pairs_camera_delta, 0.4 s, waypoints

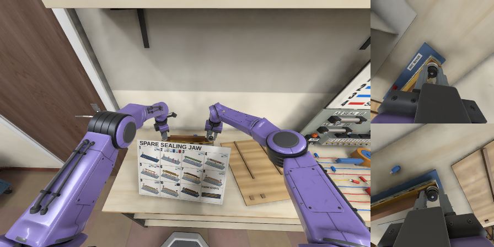R 165 87 785, 0 72 69, 97 17 -18, 33. L -135 81 792, 0 72 69, -45 -61 64, 24. Base. Camera 706, 0 -72 -69

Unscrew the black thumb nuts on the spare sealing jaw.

R: position x=+0 y=+0 z=+0 rotation rx=+0.0 ry=+0.1 rz=+0.1 | L: position x=+0 y=+0 z=+0 rotation rx=+0.0 ry=+0.1 rz=+0.1 grip=+15
